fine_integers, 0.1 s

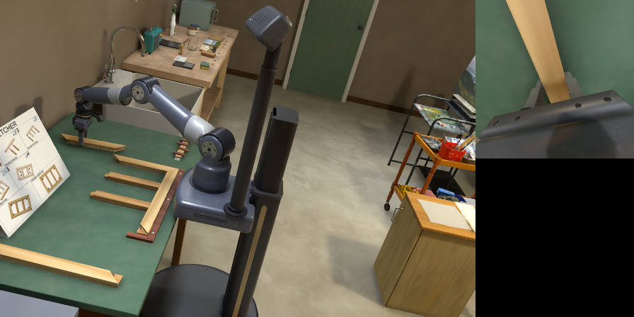R 676 -249 23, 0 0 -100, -7 100 0, 42. Base. Camera -11 1493 1002, -1 -89 -46, -98 -9 20
67607,-24921,2347,-1155,31392,-10,4156,0,0,0

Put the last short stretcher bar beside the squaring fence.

67291,-24561,4895,-1498,31387,-6,3174,18,12,0
